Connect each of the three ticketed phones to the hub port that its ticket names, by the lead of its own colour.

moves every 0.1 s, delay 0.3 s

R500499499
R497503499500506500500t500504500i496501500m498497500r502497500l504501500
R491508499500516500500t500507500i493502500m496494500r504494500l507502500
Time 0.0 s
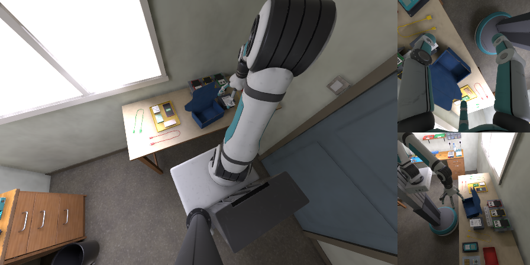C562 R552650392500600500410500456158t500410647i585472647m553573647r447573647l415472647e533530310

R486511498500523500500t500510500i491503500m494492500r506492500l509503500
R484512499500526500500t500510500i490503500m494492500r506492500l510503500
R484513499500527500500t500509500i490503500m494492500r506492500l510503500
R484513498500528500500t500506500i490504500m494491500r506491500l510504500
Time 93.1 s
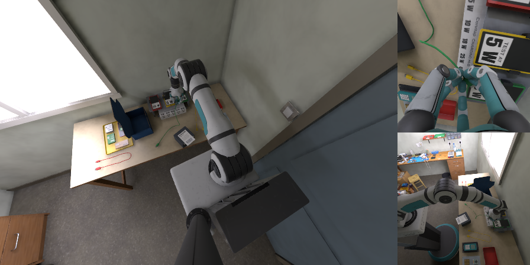C562 R457709432496599490541511591015t500487645i511497644m512511646r488511645l489496644e494589360

R503508501
R501506500
R501504499
R501503499r506498498
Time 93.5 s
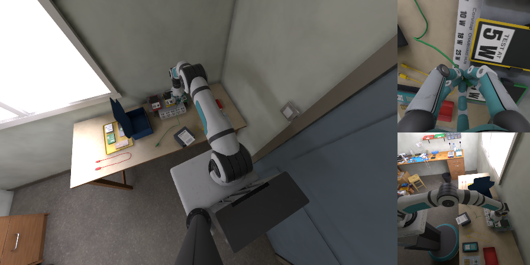C562 R459712435496599490541511591015t500487645i511497644m512511646r488511645l489496644e495594362

R501503499m494498498
R501503499
hold
R501503498
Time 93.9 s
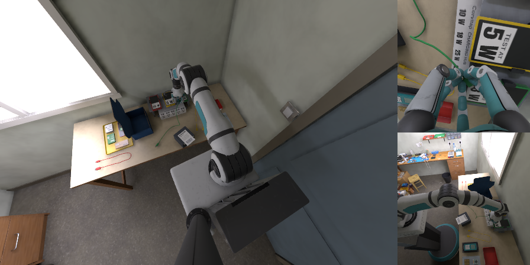C562 R458713435496599491541510591014t500487645i511496644m512511645r488510645l489496644e494595362

hold
hold
hold
R501500499
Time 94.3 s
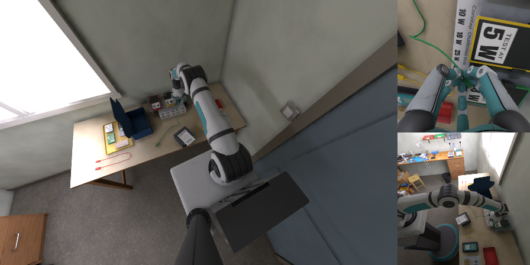C562 R458714435496599491541510591014t500487645i511496644m512510645r488510645l489496644e494595362

R501497499
R503494498500497500500
R505492497500494500500
R509494495500488500500i499500500
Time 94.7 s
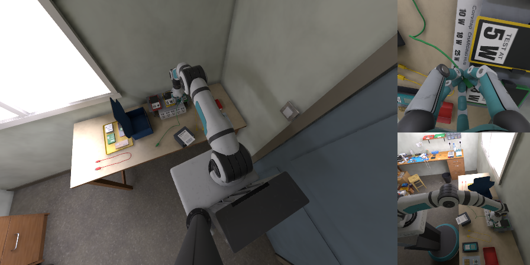C562 R458713435496599491541510591015t500487645i511496644m512511646r487510645l489496644e494595362

R512497493500483500500
R514499492499480500500
R514500492499479500500
R514500492500479500500
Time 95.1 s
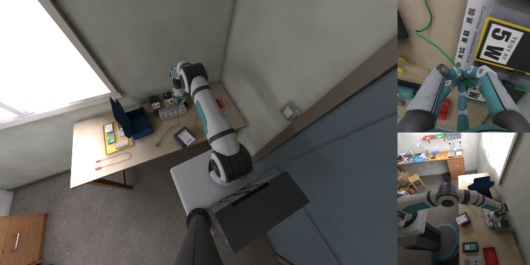C562 R462712433497599490525510596015t500487645i511496644m512511646r487510645l489496644e495591361

R514499493500479500500
R515500492499479500500
R514501493499480500500
R512503495500482500500
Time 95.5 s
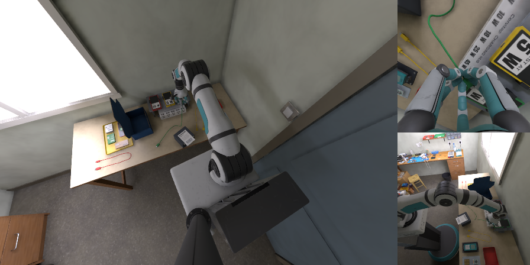C562 R467712430501599489494511599015t500487645i511496644m512511646r487510645l489496644e497588361

R509505497500486500500
R505509500500492500500
R501511502500497500500
R500507502
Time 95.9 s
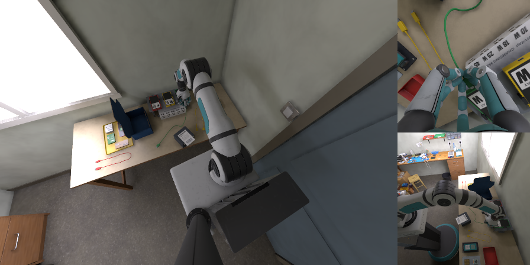C562 R472713428504599489468512594015t500487645i511496644m512511646r487510645l489496644e498587361

R500501501500500500500
hold
hold
hold
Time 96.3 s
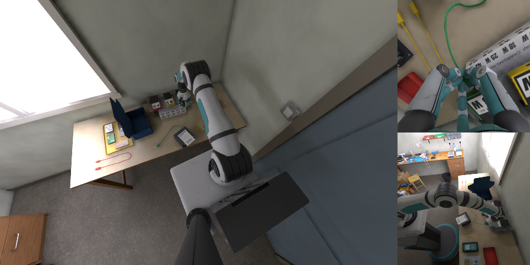C562 R472717429504599489465512593015t500487645i511496644m512511646r487510645l489496644e498590362

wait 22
R501499502497500501500
R501499504495499501500
R500499505496499501500
R500499503
R500499502
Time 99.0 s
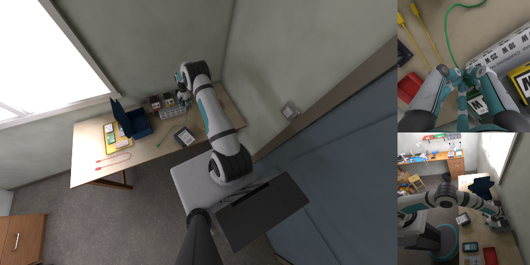C562 R472717430504599487465513593015t500487645i511496644m512511646r487510645l489496644e498591362

R500499501
R500499501
R500499502
R500499502
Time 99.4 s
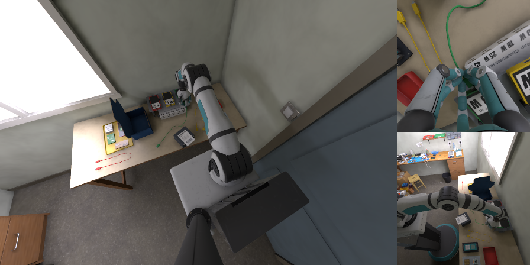C562 R472717431503599484464516592015t500487645i511496644m512511646r487510645l489496644e498595363

R500499502
Rt500500501i501500501m495501499r505501500l499500501
Rt500501500i499501500m494500498r506500499l501501500
Rt500502499i499501499m494499498r506499498
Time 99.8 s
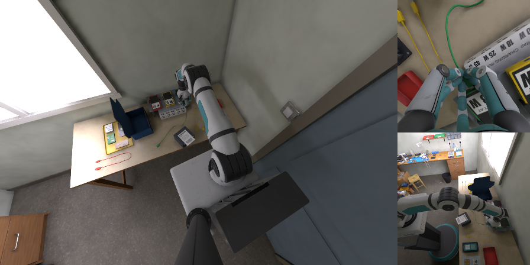C562 R471717432503599483464516592014t500487645i511496644m512510646r488510645l489496644e498596364

Rt500503499i498501499r507499498l503502499
Ri498501499
Rr507499498
Rm493498498
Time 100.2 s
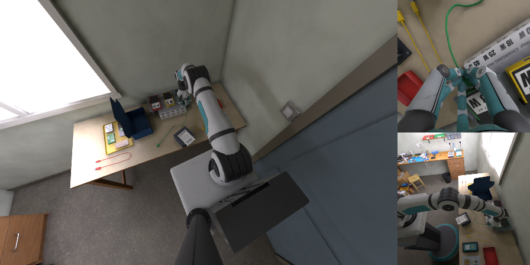C562 R471717432503599484464516592014t500487645i511496644m512510645r488509645l489496644e498597364

R501498499i498501499
R501497497t500503499
R502498496r507498497
Ri498501499
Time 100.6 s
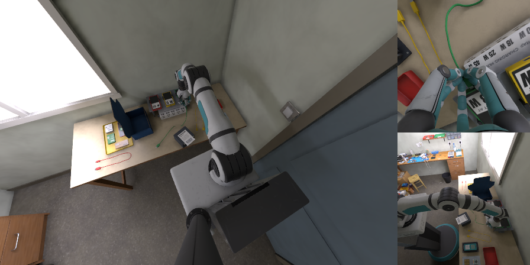C562 R471717432503599484464516592013t500487645i510496644m512510646r488509646l490496644e498596364

R501499499m493497497l503501499
Ri497501499
R500499501
hold
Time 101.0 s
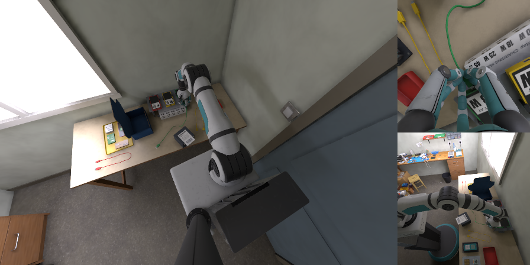C562 R472716431503599484464516592013t500488645i510497644m512510646r488510646l490497644e498595363

R500499502t500498501i503499502m496501500r504501501l497499502
hold
Ri503499502m495501501r505501501
R500498501m494501500r506501500l498500501
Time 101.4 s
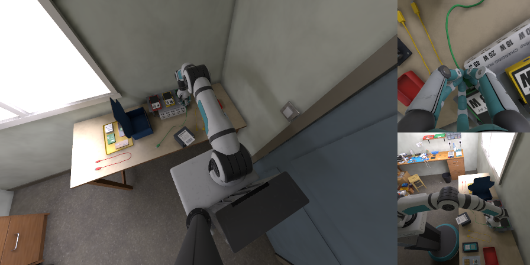C562 R471717432503599484464516592013t500488646i510497644m513510646r488510646l490497645e498596364

Rm493501499r507501499
Rm492501498
R501499500r508502498
Rm491502498r509502498
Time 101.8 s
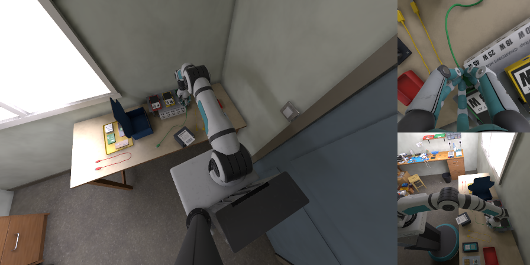C562 R471716432503599484464516592015t500486647i513495646m513510648r487510648l487495646e498596364

Rm490502498r509502497
R501498499r510502497
R502498498m489502497r511503497
Rm488502497
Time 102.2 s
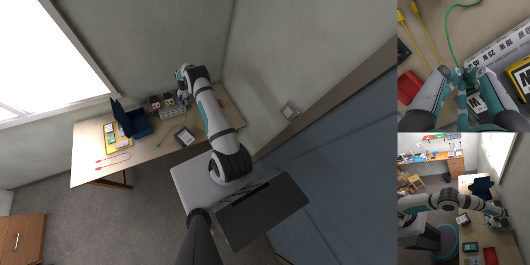C562 R471717432503599484464516592015t500486647i513495646m512511648r488510648l487495647e498596364

R501498500m487501497r513502497
Rm487501496r513501496
R500498502m486500496r514501496
Rr515500495
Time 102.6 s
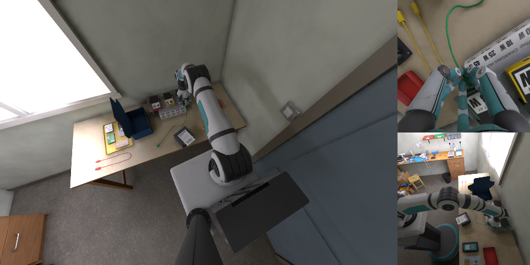C562 R471716432503599484464516592016t500486647i513496646m512512648r488512648l487496647e498596364

R500499503m485500495
Rr516501495
Rm484501495
Rm483501495r517502495
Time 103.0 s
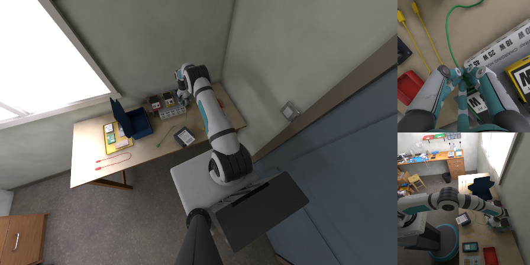C562 R471716432503599483464517592016t500486647i513496646m512512648r488511647l487496647e498596364

Rm482501494
Rr518502495
Rm481501494r519502495
hold
R500499503m480502493r520502494
R499498504m479502493
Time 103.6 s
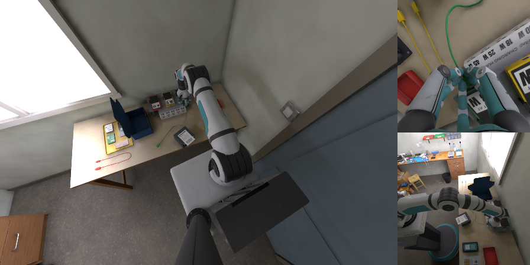C562 R471716433503599483464517592015t500486647i513495646m512511647r488511647l487496647e498597364

R498498505r521503493
R498498506m478502493
R498498508r522504493
R498498509t500501500m477503493
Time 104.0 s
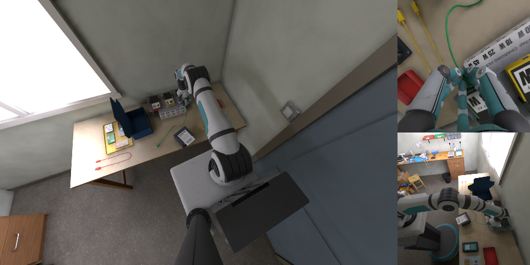C562 R471716433503599483465517592014t500485647i513495646m512511647r489510647l487495647e498598364

hold
R498499507t500502499m476504492r523506493
Rt500503499
Rm475504492
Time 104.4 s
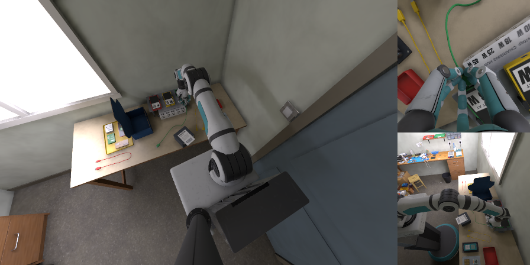C562 R470716435503598483465517592014t500484647i513495647m512509647r489508646l487495647e498599365

Rm475505492r524507493
R498499508t500504498m474505491r524508493
R498498509r525508493
R497498510m473506491r525509493
R497499511r526509493
R496498512502500501500t500505498m472506491r526510493
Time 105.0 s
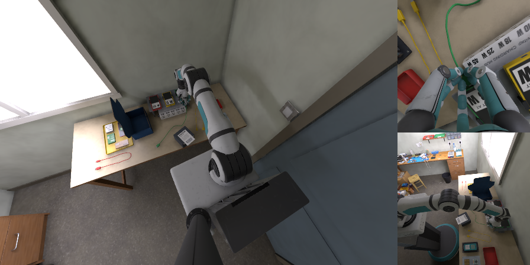C562 R470716435504598483465518592013t500485647i513495647m511509647r489508646l487495647e497600365

R496499512t500505498m472507491
R496499512r527511493
Rt500506497m472508491
R497499511m471509491
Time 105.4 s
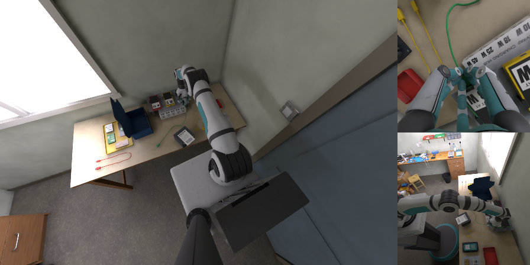C562 R470716436504598482465518592013t500484647i513495647m511509647r489508646l487494647e497601366

Rm471509490r528513492
Rt500507496m470510490
R497499512r529514492
R496499513m470511490
hold
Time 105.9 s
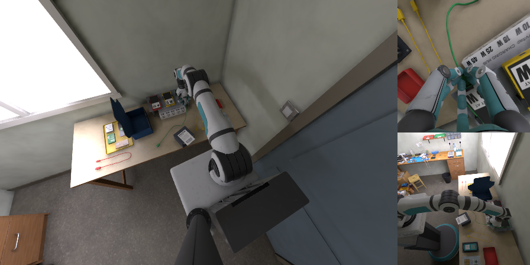C562 R470715436504598482465518592013t500485647i513495647m511508646r488508646l487494647e497602366

R496499513t500508496r529515493
R497499510
R499499507
R500500504
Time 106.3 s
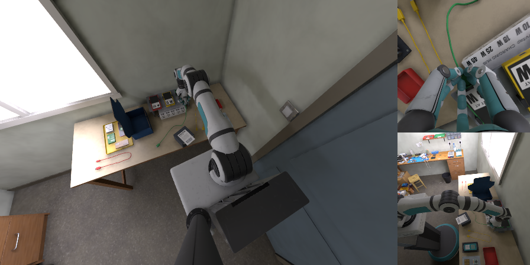C562 R470716437504598482465518592012t500484647i513494647m511508646r489507646l487494647e497602366

R501500501t500508496r529515493
R501501500m469510490
R501501500r530513492
R501502500
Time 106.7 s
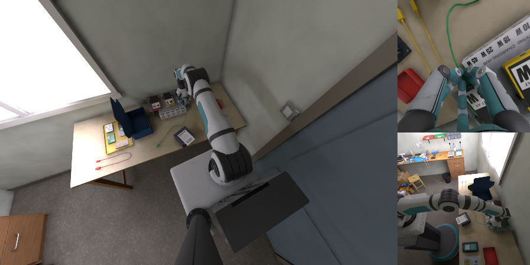C562 R470715435503599483465517592014t500487646i513495647m511512647r489511647l486495647e498598365

R501502500t500504498m468505489r530510491
R501502500t500502499m468504488r530509490
Rt500499501r531508490
Rt500496502m467502487r531507489
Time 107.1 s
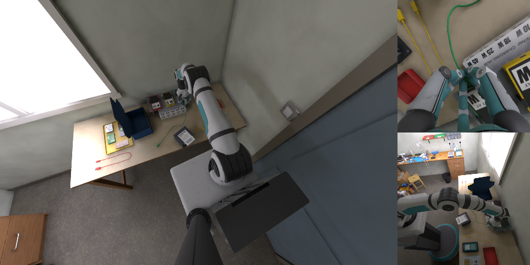C562 R471715434503599484464516592014t500491644i514496647m511514648r489514648l486496647e498596364

Rt500496502m467502486
Rm467501486r532506489
Rt500498501m466500485r532505488
Rt500497501i501500500m467501485r531506488l499499500
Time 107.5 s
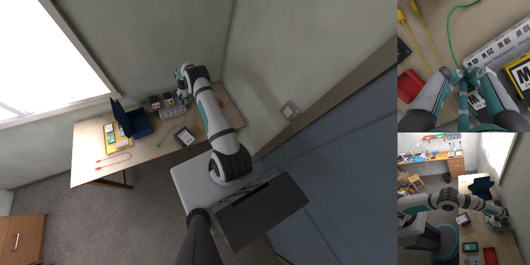C562 R471715434503599484464516592016t500488646i513496647m511515648r489514648l486496647e498596364

R501501499501500499500t500494501i505498500m469504486r529509488l496498500
R501500498502500498500t500490500i508497500m472508485r527513488l492497500
R502499497502500498500t500486500i511497500m475511486r524516489l490497500
R502498497503500500500t500487500i511496500m478514487r522518489l488496500
R502496498504500501500i510497500m480514488r520518490l490497500
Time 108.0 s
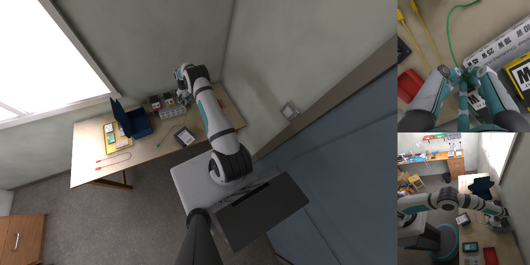C562 R471715433504599485465515592020t500484647i515495647m511515648r488515647l485495647e498596364

R502493500505500502500i506498500m480512490r519516491
R501489501506500502500m480510491r519514492l497499500
R500483501507500503500m480507492r517510494
R500476501508500503500m480504493r516506495
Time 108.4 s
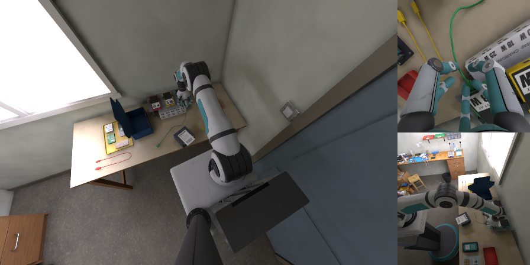C562 R472715430504599489465511593045t500469647i528491646m512528643r488529643l472491647e498590362

R503476496507500503500m489499497r512500498
R503479493m506493504r497491503
R502481496m510491504r493489503
R501488498m510493504r492490503
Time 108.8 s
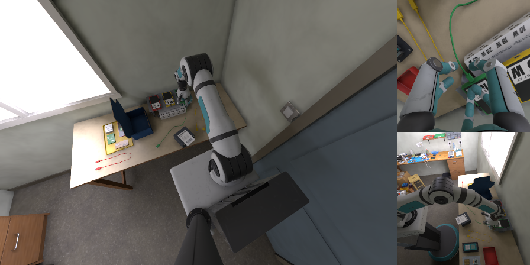C562 R472708430501600499465501593055t500469647i529490646m504536642r494539643l471490647e499578358

Rm508495502r493494502
Rm505497501r494496501
Rr496497500
hold
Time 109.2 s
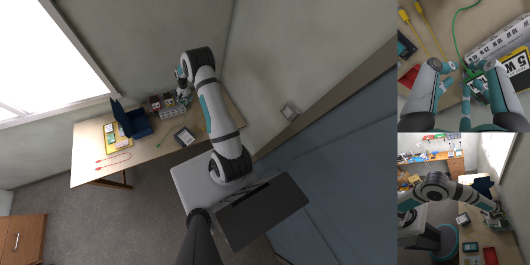C562 R472703429500600500465500593047t500469647i529490646m515527646r486528647l471490647e500574356

hold
R495497488500492500500t500498500i502499500m501502500r499501500l498499500
R489494477500484500500
R483492467500478500500
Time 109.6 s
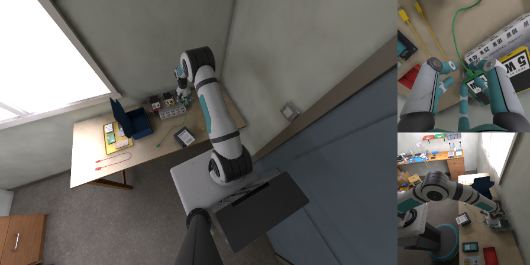C562 R472703429500600500465500593046t500469647i529490646m518525647r482525647l471490647e500574356

R481491462499474499500i501500500l499500500
R479490460499473499500
R479490460499473499500
R480491461499472499500
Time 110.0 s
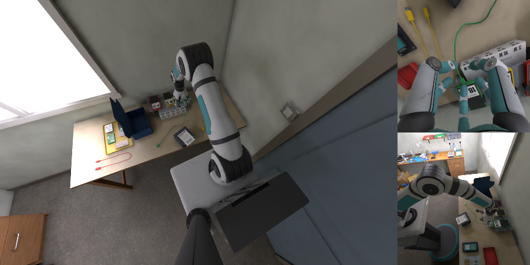C562 R466700416501600499438501578049t500467647i531490646m519527647r481526647l469490647e496567350

R480492461498472499500
R480493462498473499500
R480494463499473499500
R481494464500473499500
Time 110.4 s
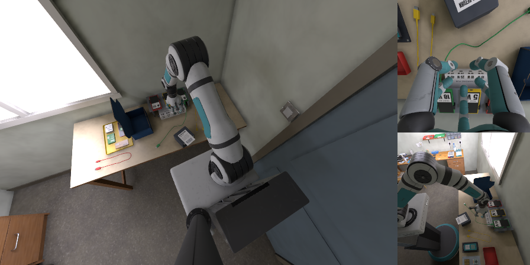C562 R456697400503600499412503547050t500467647i531490646m519527647r481526647l469490647e491559341

R482495465500473499500
R482497466499472499500
R482499467499472498500
R483500469500473498500
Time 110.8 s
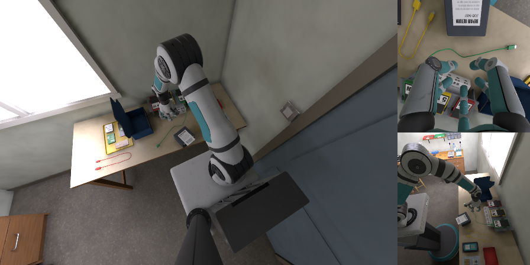C562 R448695386505600500401505513050t500467647i531490646m519527647r481526647l469490647e488555335

R483500470500473499500
R484501470500473499500
R483501470501473499500
R483501470501473499500
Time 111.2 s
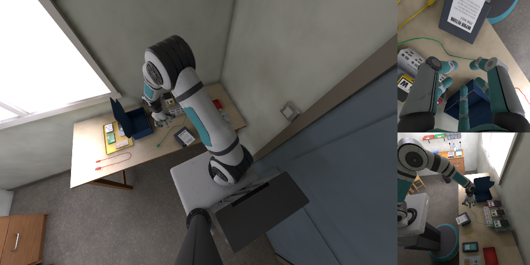C562 R439695371508600503406508467050t500467647i531490646m519527647r481526647l469490647e481552326

R484502471500473500500
R487502476500477500500
R490501481500482500500
R495500488500489500500
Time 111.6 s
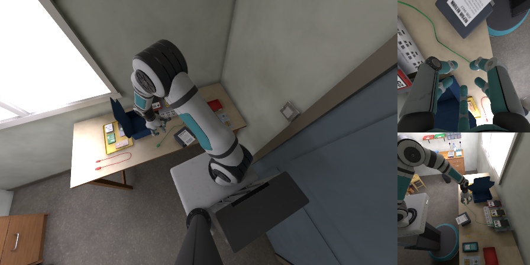C562 R432696359507600507427510432050t500467647i531490646m519527647r481526647l469490647e477551319

hold
hold
hold
hold
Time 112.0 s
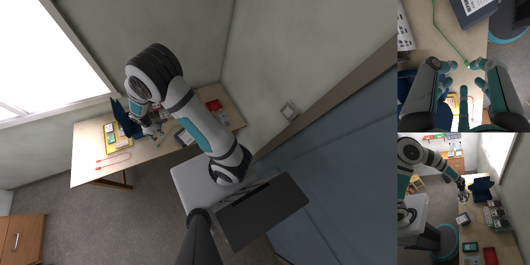C562 R428696353506599508441510420050t500467647i531490646m519527647r481526647l469490647e475551316

hold
R501503500e499505500
R501509500e499511500
R502516500e499518500
R502521499e498522500
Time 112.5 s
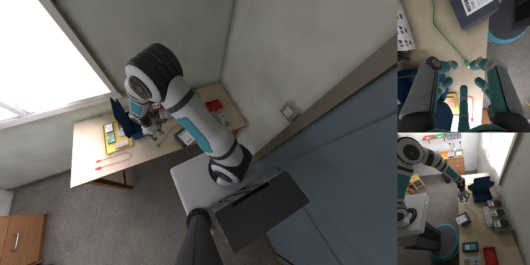C562 R428696353506599508440510420050t500467647i531490646m519527647r481526647l469490647e475551316

R501525499e497525501
R501524500e497524501
R501521500e499522500
R502518500e500521499
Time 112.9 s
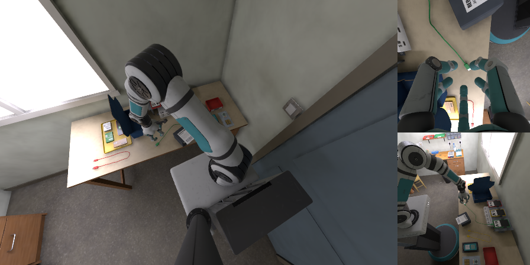C562 R428698353506599508440510420050t500467647i531490646m519527647r481526647l469490647e474552317

R502520499e499522499
R501520499e499522500
R501520499e499522500
R501520500e499521500
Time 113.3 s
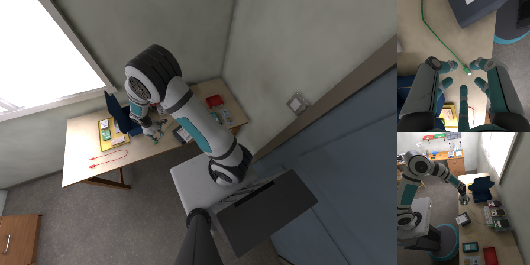C562 R428698354506599508440510420050t500467647i531490646m519527647r481526647l469490647e474552317

R502518500e500520500
R501517500e500519499
R501514499e502518498
R501508499e502513498
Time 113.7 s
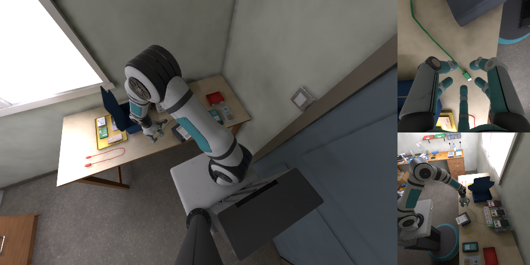C562 R428698353506599508440510420050t500467647i531490646m519527647r481526647l469490647e474552317

hold
hold
hold
hold
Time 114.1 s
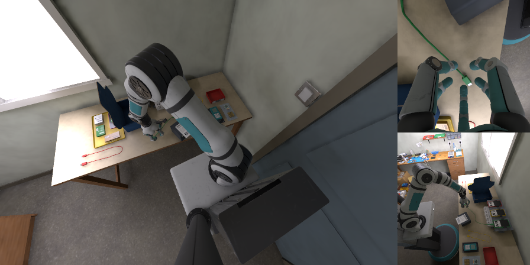C562 R428696353506599508440510420050t500467647i531490646m519527647r481526647l469490647e475551316

hold
R502501500
R502503501
hold
R501500500
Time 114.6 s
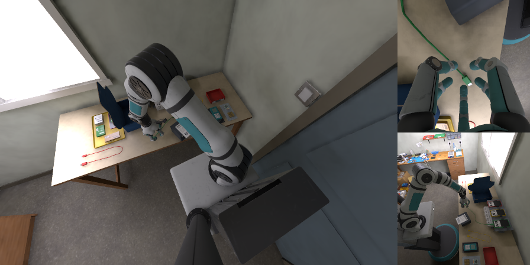C562 R428696353506599508440510420050t500467647i531490646m519527647r481526647l469490647e475551316

hold
hold
hold
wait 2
R496506502501501500500
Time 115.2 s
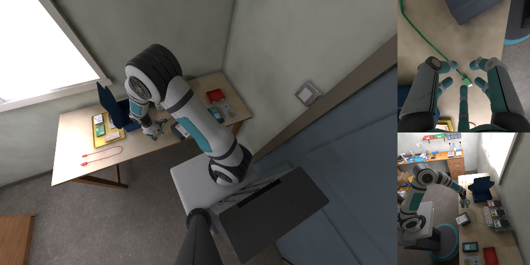C562 R428697354506599508440510420050t500467647i531490646m519527647r481526647l469490647e475552317

R492512505
R492514505
R495512503
R499511501
R500510500
